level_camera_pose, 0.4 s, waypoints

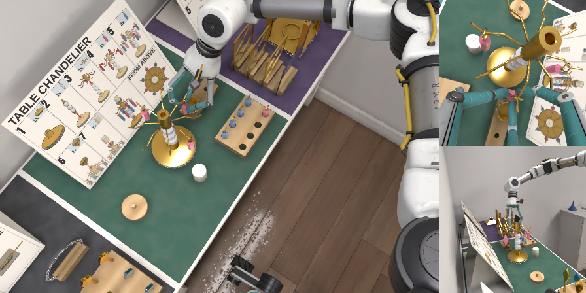R -93 921 444, -32 93 -19, -69 -9 72, 13, tips 0 -13 199, 12 7 199, -10 6 199. Base. Camera 1078, -1 94 34, 100 1 0
R477730361468593481431491572013t500500500i500500500m500500500 B500500500

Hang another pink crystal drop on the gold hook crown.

R477731361468593481431491572000t500503499i496497499m505498498
